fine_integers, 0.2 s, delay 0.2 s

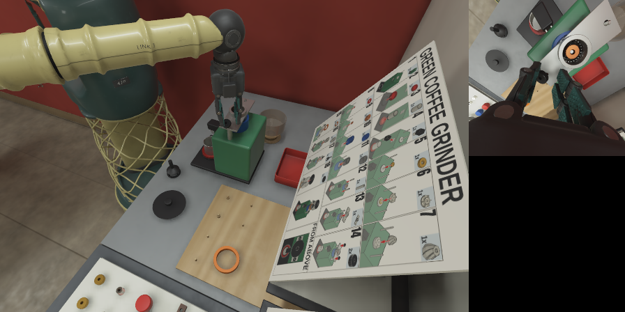R 651 199 1043, 0 1 -100, 43 90 0, 33. Camera 1130 -86 1491, -56 35 -75, 55 84 -2
65145,19897,104257,-6922,-30599,-65,3330

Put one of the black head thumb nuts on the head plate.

65128,19878,104198,5267,-30939,-61,3333
